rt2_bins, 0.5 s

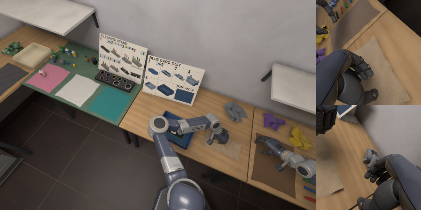R 516 -186 145, 16 13 -98, 76 61 21, 40, tips 15 20 124, 21 74 125, 4 74 125, -12 75 122, -27 76 109. L 478 48 91, 8 4 -100, 2 100 4, 26, tips 15 -27 124, 21 -68 126, 4 -68 125, -13 -67 122, -28 -69 109. Base. Camera 61 334 1004, 48 15 -86, 37 -93 5

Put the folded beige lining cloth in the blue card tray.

0 128 128 128 128 128 128 149 128 128 128 128 128 128 128 128 128 128 128 128 128 128 128 135 111 131 121 145 127 82 128 139 128 128 117 128 128 118 128 128 117 128 128 118 128 128 128 128
